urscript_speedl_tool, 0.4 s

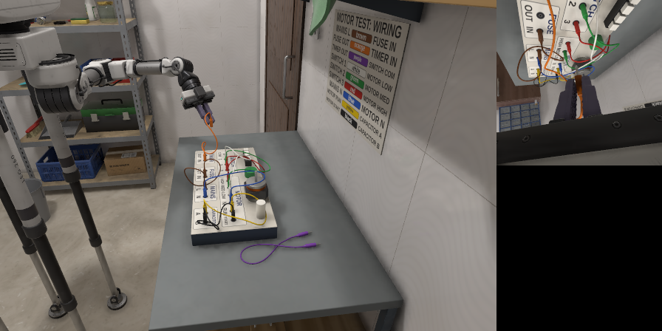R -141 418 1048, 46 69 -56, 80 -4 60, 10. Base. Camera 636, -1 50 87, 100 1 0

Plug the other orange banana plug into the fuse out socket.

speedl(in_tool([0.115, -0.078, 0.133, 0.04, -0.18, -0.06]), a=5)
rq_move(255)
set_base([0.000, 0.000, 0.000])
